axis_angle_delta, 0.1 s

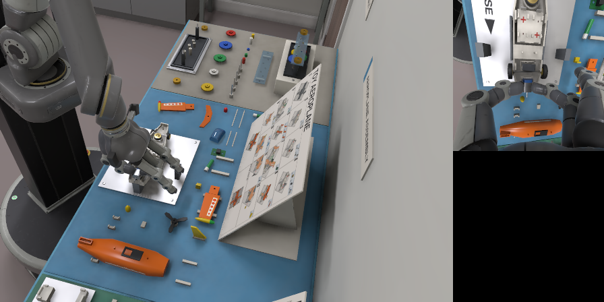R 456 -9 65, 7 17 -98, 87 46 14, 12, tips 0 -20 158, 30 97 175, 0 15 161, -30 97 175. Base. Camera 1006 -385 887, -40 53 -75, 75 66 7

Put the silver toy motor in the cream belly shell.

position: 0.1 -0.2 -0.1; rotation: 0.87 0.49 0.00 2.8; gripper: 0.0; thumb: 0.0 0.3 -0.2; index: 0.0 0.4 -0.1; middle: 0.0 -0.6 -0.3; ring: 0.0 0.5 -0.1
base: 0.0 0.0 0.0
